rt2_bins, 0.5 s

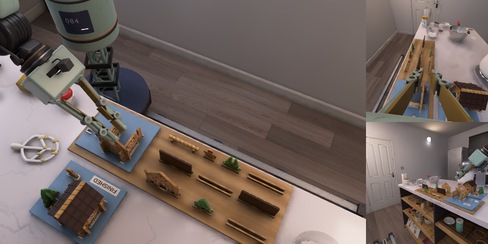R 807 254 199, 36 62 -69, 86 -51 0, 26. Base. Camera 1246 427 892, -55 2 -84, 4 100 0

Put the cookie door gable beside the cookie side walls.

0 182 194 124 125 130 127 218 128 128 128
